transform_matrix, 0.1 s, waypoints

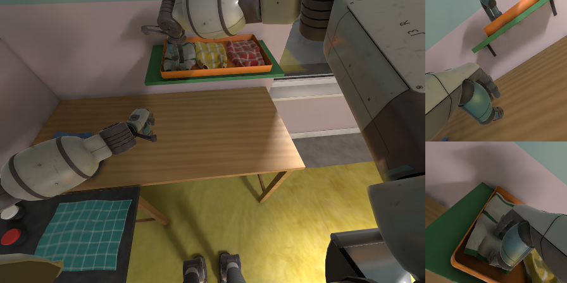R 866 82 346, 0 0 -100, 100 0 0, 43, tips 21 27 153, 30 92 154, 6 91 154. L 625 235 180, 35 -1 -94, -94 0 -35, 25, tips 21 -35 153, 30 -81 154, 6 -81 154. Base. Head -6 54. Camera 111 -7 750, 58 -6 -81, -10 -100 0
right matrix: 0.004 1.000 -0.004 0.866 1.000 -0.004 0.003 0.082 0.003 -0.004 -1.000 0.346; gripper: 0.043; thumb: 0.021 0.027 0.153; index: 0.030 0.092 0.154; middle: 0.006 0.091 0.154
left matrix: -0.001 -0.938 0.346 0.625 -1.000 -0.001 -0.006 0.235 0.006 -0.346 -0.938 0.180; gripper: 0.025; thumb: 0.021 -0.035 0.153; index: 0.030 -0.081 0.154; middle: 0.006 -0.081 0.154
base: 0.000 0.000 0.000
head: -0.099 0.951

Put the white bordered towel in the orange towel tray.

right matrix: 0.005 1.000 0.006 0.866 1.000 -0.005 0.001 0.082 0.001 0.006 -1.000 0.342; gripper: 0.053; thumb: 0.022 0.022 0.153; index: 0.030 0.097 0.154; middle: 0.006 0.097 0.155
left matrix: -0.001 -0.939 0.344 0.625 -1.000 -0.001 -0.004 0.236 0.004 -0.344 -0.939 0.180
head: -0.097 0.951
